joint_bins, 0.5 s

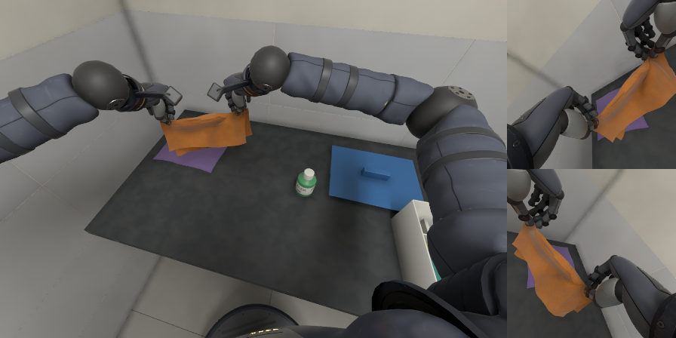R joints 86 39 -79 106 49 -71 53, 618 -104 268, 23 -1 -97, 94 27 22, 0, tips 16 41 123, 21 56 125, 4 57 125, -13 52 122, -27 55 109. L joints 88 36 -81 103 51 -68 52, 623 81 269, 22 -1 -98, -92 32 -21, 0, tips 16 -41 123, 21 -56 124, 5 -56 124, -12 -53 122, -27 -54 109. Torso joints 698. Base. Head -15 50. Camera 125 -20 605, 62 -17 -77, -26 -97 0

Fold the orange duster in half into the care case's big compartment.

128 129 128 128 128 128 128 0 128 128 128 128 128 128 128 128 128 128 128 128 128 128 128 128 127 128 128 128 128 128 0 128 128 128 128 128 128 128 128 128 128 128 128 128 128 128 128 128 128 119 128 128
